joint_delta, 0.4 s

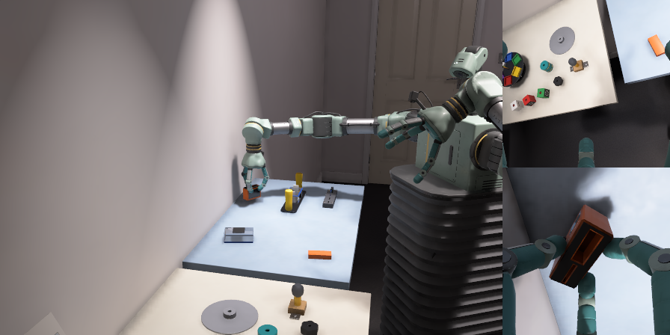R joints 82 46 -78 51 -135 111 33, 603 -467 864, 2 -1 -100, -44 90 -2, 37, tips 0 -29 146, 21 13 146, -22 13 145. L joints 100 64 -45 140 -129 117 -72, 412 246 1177, 74 -23 -63, -31 -95 -2, 142, tips 0 82 147, 71 -41 147, -71 -41 147. Torso joints 305. Base. Camera 1034 1256 1483, -23 -93 -29, -97 24 -1

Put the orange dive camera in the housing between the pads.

R500568491653509461390485t500507498i498495499m500495500 B500500500
